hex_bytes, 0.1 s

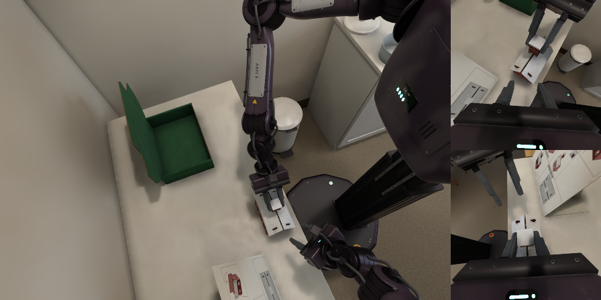R 84 849 211, 20 75 -64, -95 0 -30, 32. L 150 841 118, -42 81 41, 70 0 71, 49. Base. Camera 994, -8 90 44, 100 9 0

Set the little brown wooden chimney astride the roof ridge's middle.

7E77FC829800800800C4A8008008008008008008EE800800800
